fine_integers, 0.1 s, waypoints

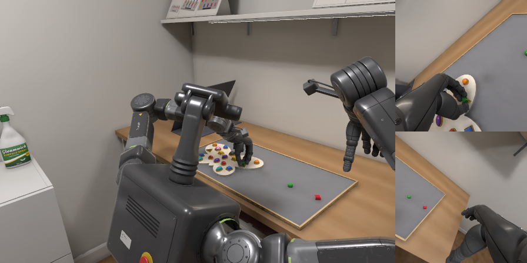R 436 -276 245, 0 0 -100, 100 0 0, 96, tips 15 -12 123, 21 106 124, 4 106 125, -13 107 122, -28 104 102. L 537 173 37, 0 0 -100, -100 1 0, 11, tips 16 -31 125, 24 -59 126, 6 -55 125, -10 -41 62, -22 -40 56. Base. Camera -215 -515 561, 57 73 -36, 77 -63 -6
43565,-27582,24465,-22203,-22206,37,9600,1496,-1204,12306,2111,10565,12424,395,10633,12532,-1254,10668,12163,-2815,10435,10223,53750,17312,3677,-22040,22372,64,1115,1589,-3084,12514,2432,-5872,12591,625,-5525,12484,-955,-4103,6154,-2152,-3980,5594,0,0,0

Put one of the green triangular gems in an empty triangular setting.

43585,-27590,24456,-22210,-22216,30,9600,1492,-1200,12307,2112,10562,12425,393,10631,12533,-1256,10666,12164,-2816,10434,10224,53215,17530,4925,-22049,22409,69,2340,1489,-2784,12414,2432,-6572,12491,629,-6680,12510,-953,-3997,6496,-2152,-3980,5794,1,23,3
